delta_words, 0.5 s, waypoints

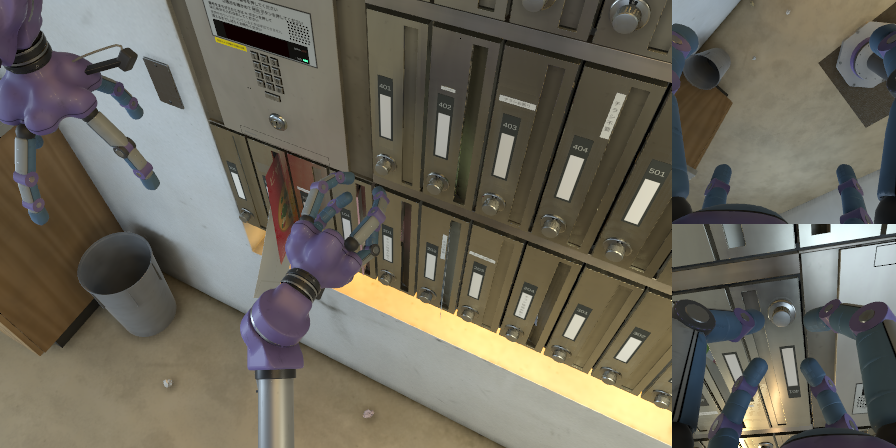R -21 792 637, 50 0 87, -53 -80 30, 60, tips 0 -40 179, 40 0 179, 0 40 179, -40 0 179. L -413 615 596, 0 100 0, 90 0 -43, 195, tips 0 110 179, 110 0 179, 0 -110 179, -110 0 179. Camera 1881, -6 80 59, 100 8 0

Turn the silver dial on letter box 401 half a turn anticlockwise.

R right 26 up 4 away 38 close 19t500510500i489500500m500489500r510500500 L right 0
